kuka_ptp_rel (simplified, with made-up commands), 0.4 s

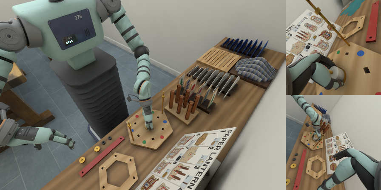R joints 28 54 1 105 113 -108 12, 458 -317 293, 0 0 -100, 64 77 0, 81, tips 13 -10 103, 18 89 104, 3 90 105. L joints 35 15 -43 80 37 -67 38, 503 24 43, 2 2 -100, -86 50 -1, 33, tips 12 -14 105, 18 -59 106, 4 -60 105. Torso joints 329. Base. Camera 785 -234 689, -51 44 -74, 70 71 -7

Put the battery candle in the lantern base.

R: PTP_REL {A1 -0.09, A2 0.05, A3 0.07, A4 0.16, A5 0.03, A6 0.02, A7 0.06}
L: PTP_REL {A1 -0.09, A2 0.00, A3 0.00, A4 0.10, A5 -0.09, A6 -0.02, A7 0.03}
L: GRIP(41.0)
L: SET_thumb({thumb_x -0.1, thumb_y 6.2, thumb_z 0.1})
L: SET_index({index_x 0.2, index_y -7.0, index_z 0.2})
L: SET_middle({middle_x -0.1, middle_y -6.7, middle_z 0.2})
